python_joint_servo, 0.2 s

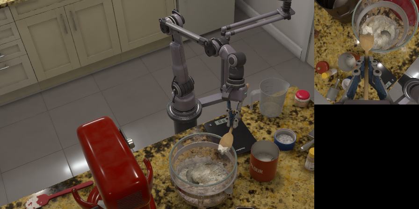R joints -18 -8 80 -18 75 -113, 403 60 1179, 34 -19 -92, -71 -70 -12, 9. Camera 1372 -409 2345, -70 14 -70, 29 95 -9
arm.servo_j([-0.318, -0.147, 1.402, -0.307, 1.300, -1.965])
arm.gripper.move(0.009)

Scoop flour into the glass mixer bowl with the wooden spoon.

arm.servo_j([-0.138, -0.131, 1.349, -0.099, 1.292, -2.140])
arm.gripper.move(0.000)
